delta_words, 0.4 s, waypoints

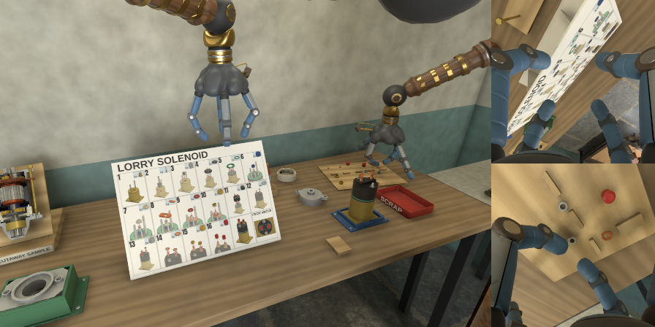R 546 519 1044, 0 100 0, 94 0 33, 24, tips 0 -22 163, 144 0 160, 0 22 162, -146 0 158. L -63 249 713, 0 100 0, 99 0 16, 83, tips 0 51 179, 52 0 179, 0 -51 178, -52 0 179. Base. Camera 569, -1 43 90, 100 3 0

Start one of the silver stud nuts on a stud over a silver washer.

R left 1 down 40 near 1 tipaway 0t500500500i503500497m500500500r500500500 L right 0 open 1i499500500m500500500r500500500 B500500500
